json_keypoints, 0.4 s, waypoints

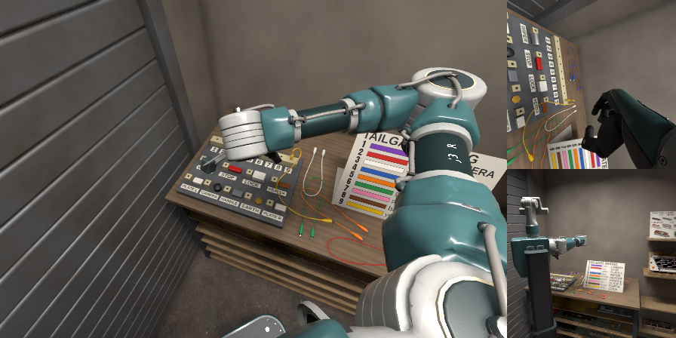R 443 -247 1183, -12 -56 -82, 98 -22 1, 12, tips 17 28 106, 18 66 108, 6 43 74, -10 40 66, -22 39 59. Base. Head -25 52. Camera 122 -36 1595, 56 -25 -79, -42 -91 0
{"arm": {"points": [457.5, -179.8, 1281.6, 428.1, -243.2, 1182.7, 458.9, -250.0, 1183.0], "thumb": [16.9, 27.9, 106.3], "index": [17.7, 65.6, 107.6], "middle": [6.4, 43.2, 74.3], "ring": [-9.9, 40.3, 65.8], "little": [-21.6, 38.8, 59.1]}, "base": [0.0, 0.0, 0.000], "head": [-0.429, 0.905]}

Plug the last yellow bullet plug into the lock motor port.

{"arm": {"points": [434.9, -235.7, 1250.8, 423.8, -274.9, 1136.8, 455.7, -270.6, 1136.8], "thumb": [16.6, 27.0, 106.7], "index": [17.5, 66.4, 107.4], "middle": [6.5, 43.3, 74.4], "ring": [-9.9, 40.3, 65.5], "little": [-21.4, 38.8, 59.1]}, "base": [-0.1, -0.3, 0.000], "head": [-0.436, 0.906]}
